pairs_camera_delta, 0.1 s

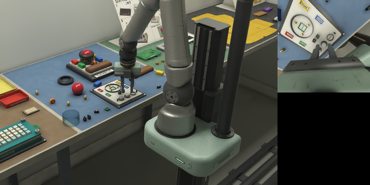R -51 -15 1685, -3 86 50, 100 3 2, 28. Base. Camera 883, 3 -86 -50

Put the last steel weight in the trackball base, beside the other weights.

position x=-4 y=-15 z=+13 rotation rx=+0.1 ry=-2.9 rz=-1.7 | base forward=+0 left=+0 turn_left=+0.0
